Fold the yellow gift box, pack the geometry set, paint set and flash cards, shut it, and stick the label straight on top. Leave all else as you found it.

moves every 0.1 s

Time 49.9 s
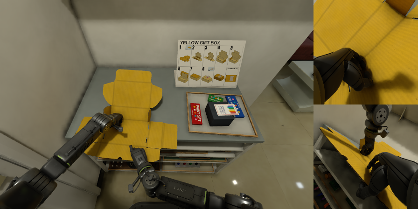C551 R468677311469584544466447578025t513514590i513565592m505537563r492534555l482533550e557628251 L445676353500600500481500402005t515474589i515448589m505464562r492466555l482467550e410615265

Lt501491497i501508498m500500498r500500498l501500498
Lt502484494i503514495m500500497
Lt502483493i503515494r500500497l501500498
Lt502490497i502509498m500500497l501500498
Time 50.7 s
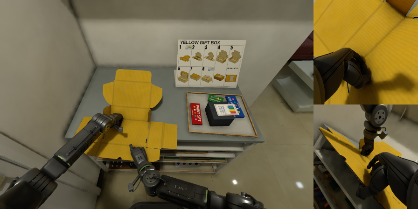C551 R468675311470585543465448578025t513513590i513565592m505537563r492534555l482533550e559627251 L445677353501600500481500402000t515464586i517454586m505464556r492466551l483467546e410615264

R503467517485497492500t499500500 Lt500507504i499496505r500499498l500499498
R501473523481497490500 Li499495505m500499499l500499499
R500478527479497489500 Lt500508505m500499501r500498500l500499500
R500484532479497488500t498503499 Lm500499502r500499501l500500501
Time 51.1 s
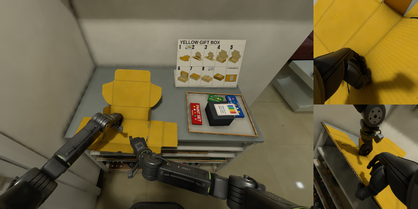C551 R470665317478594525459468585027t515511591i513565592m505537563r492534555l482533550e561623264 L445676353500600500481500402000t515466586i516453586m505463554r492465549l482466545e410615264

R500489535479497488500 Li499496505m500500503r500500502l500500502
R502497540479497488500t497504499 Lt499507504m500500503r500501503l500500502
R503504544480497489500t497504499 Lm500500503l500500502
R503506538484498492500t497504499
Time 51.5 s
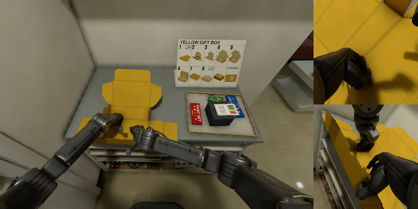C551 R471664328490599501453494588026t515512591i513565592m505537563r492534555l482533550e556615279 L445676353500600500481500402000t515466586i516452587m505463558r492466552l482466547e410615264

Li499496505m500500502r500500501l500501502
R501501511t496504498 Lr500500501
hold
Rt496504498 Lm500500501r500500501
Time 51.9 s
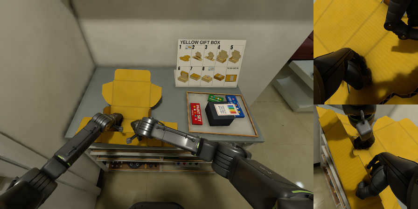C551 R471665333494600493452503588025t514513591i513565592m505537563r492534555l482533550e553612283 L446676353500600500481500402000t515467586i516452587m506463560r492466553l482467549e410615264

hold
Li499495505
hold
Rt498502499
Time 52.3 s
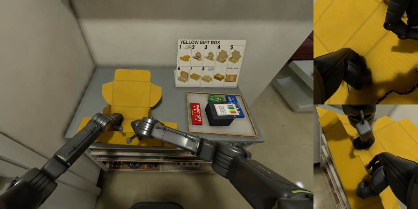C551 R471665333494600493452503588024t513514590i513565592m505537563r492534555l482533550e553612283 L446676353500600500481500402000t515467586i516452586m506463561r492466554l482467549e410615264

R501503507499499499500e499495506
R503506513497498498500t499501499e496491510
R503509517496497498500
R503511517496498498500
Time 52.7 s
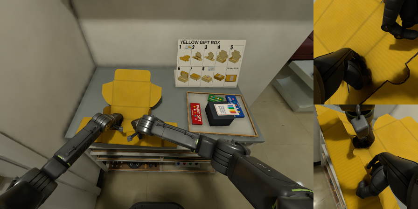C551 R472666335495599491451505587024t514514590i513565592m505537563r492534555l482533550e552610285 L446676353500600500481500402000t515467586i516452587m506463561r492466554l482467549e410615264

R502513514t498500500
R502514514498500498500t498501500
R502515512
Rt496503499
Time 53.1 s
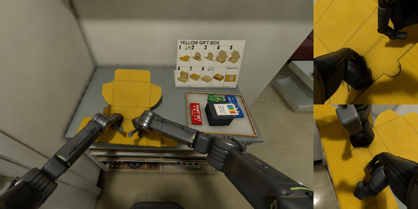C551 R472668339497599487450510586027t518511590i513565592m505537563r492534555l482533550e548608289 L445676353500600500481500402000t515468587i516450587m506463561r492466554l482467549e410615266

hold
Rt495505499
Rt495506499
R501511506501500500500
Rt495507498
Rt494507498
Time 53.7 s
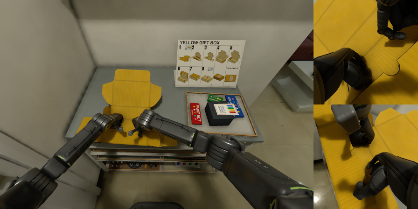C551 R472668340497599486450511586028t519510590i513565592m505537563r492534555l482533550e548608289 L445676353500600500481500402000t515468587i516450587m506463561r492466554l482467549e410615266

R501509503t494508498
R500500496504500502500
R499490487507501503500
R499483477511501506500t494507498
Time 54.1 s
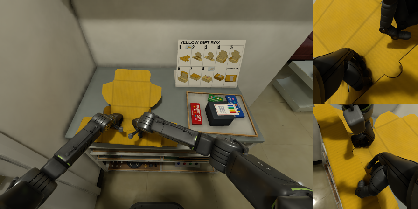C551 R472666336496599490450506586023t515516589i513565592m505537563r492534555l482533550e551609286 L446676353500600500481500402000t515469587i516451587m506463561r492466554l482467549e410615264

R499481470512501507500
R499484467511501507500t498502499
R499490469510501506500t499500500
R500495472508501505500t500499501e515511481
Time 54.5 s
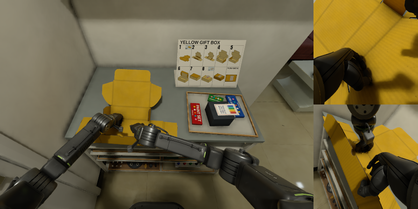C551 R471661326488599503451491587020t512518588i513565592m505537563r492534555l482533550e558615279 L445676353500600500481500402000t515470587i516451587m506463561r492466554l482467549e410615264

R504496475506502504500t500498501
R510491479505506504500t501496502
R518485484504511505500
R524477489504516506500t501497501
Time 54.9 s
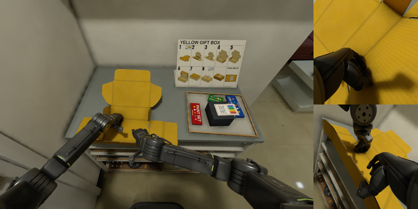C551 R475657319484598510459484590024t513514590i513565592m505537563r492534555l482533550e564618273 L445676353500600500481500402000t515470587i516451587m506463561r492466554l482467549e410615264

R526474493504518506500
R519481496503514504500
R510490499
hold
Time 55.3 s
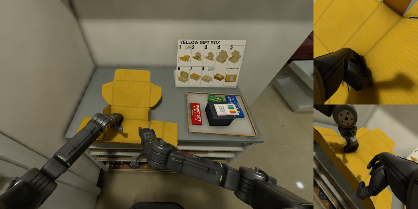C551 R481651317481597516473479594025t513513590i513565592m505537563r492534555l482533550e568620267 L445676353500600500481500402000t515470587i516451587m506463561r492466554l482467549e410615264

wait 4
R499501502
hold
hold
hold
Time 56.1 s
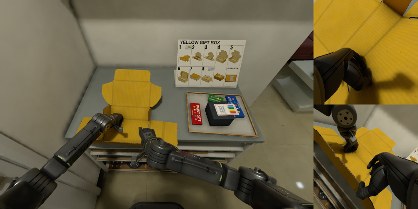C551 R481651318481597516473479594025t513513590i513565592m505537563r492534555l482533550e568620266 L445676353500600500481500402000t515470587i516451587m506463561r492466554l482467549e410615264

R511505496503504501500
R523509491507509502500
R532513488510512503500e523506467
R533515489511513503500e522505468
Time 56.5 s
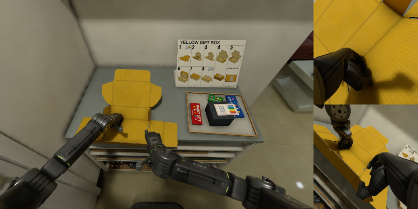C551 R488654315481595525482471594025t513513590i513565592m505537563r492534555l482533550e572621260 L445676353500600500481500402000t515470587i516451587m506463561r492466554l482467549e410615264

R526526500508509502500e515502478
R517534512e506501491
R510526528e500498507
R505509539e496495519
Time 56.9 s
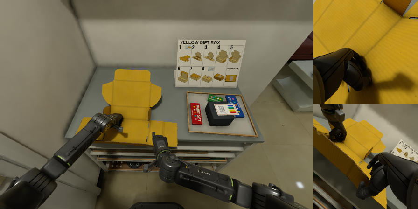C551 R494662320481593532488466593025t513513590i513565592m505537563r492534555l482533550e575622256 L445676353500600500481500402000t515469587i516451587m506463561r492466554l482467549e410615264

R496494545e489494527
R486489544e480495529
R472491536e470498526
R462492524e463501521
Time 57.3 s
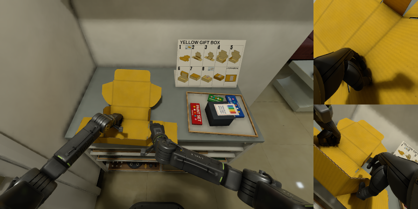C551 R489660333481593531488466593026t512513591i513565592m505537563r492534555l482533550e570620265 L445676353500600500481500402000t515469587i516451587m506463561r492466554l482467549e409615264

R457495505e462504511
R458498488e465507500
R463504473e471509490
R469510466t504501500e477510484
